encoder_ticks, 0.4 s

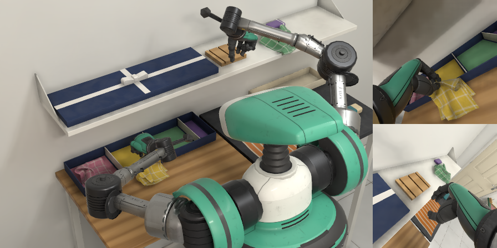R joints 134 41 -106 84 -106 107 -78, 582 -293 1175, 14 -1 -99, 36 -93 6, 33, tips 15 24 124, 24 72 125, 6 72 125, -10 40 65, -21 39 59. L joints 86 29 -98 94 18 -64 90, 634 44 865, 36 0 -93, -93 -2 -36, 0, tips 15 -37 124, 24 -49 125, 6 -51 124, -10 -43 56, -22 -41 51. Torso joints 230. Base. Camera -683 749 2119, 66 -44 -60, -55 -83 0
3577,2518,847,3003,841,3260,1162,33,15,24,124,24,72,125,6,72,125,-10,40,65,-21,39,59,3032,2380,931,3116,2253,1318,3071,0,15,-37,124,24,-49,125,6,-51,124,-10,-43,56,-22,-41,51,230,0,0,2048

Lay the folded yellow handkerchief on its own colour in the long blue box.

3574,2507,846,2988,841,3265,1171,33,15,23,124,24,71,125,6,71,125,-10,40,66,-21,39,60,2994,2284,922,2890,2144,1446,3116,0,17,-55,117,21,-41,122,6,-45,122,-10,-43,56,-21,-41,51,230,0,0,2048
